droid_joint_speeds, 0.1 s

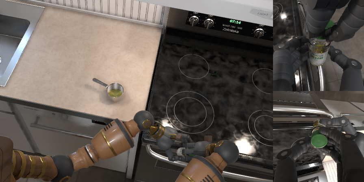R joints 59 -12 40 17 -95 -133, 726 -4 169, 1 41 -91, -83 51 22, 32, tips 0 -24 144, 23 10 146, 0 26 145, -23 10 146. L joints 29 -7 74 36 -69 21, 722 26 116, 48 -65 -59, -87 -46 -19, 35, tips 0 27 144, 23 -25 146, 0 -26 146, -23 -26 146. Torso joints 907. Camera 231 -220 1306, 34 42 -84, 83 -55 7

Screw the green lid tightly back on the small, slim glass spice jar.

[0.03, 0.01, -0.07, 0.04, 0.02, 1.88, 0.86, 0.000, 0.000, 0.000, 0.000, 0.000, 0.000, 0.000, 0.000, 0.000, 0.000, 0.000, 0.000, 0.00, 0.00, -0.01, 0.00, 0.00, 0.00, 0.84, 0.000, 0.000, 0.000, 0.000, 0.000, 0.000, 0.000, 0.000, 0.000, 0.000, 0.000, 0.000, -0.001]
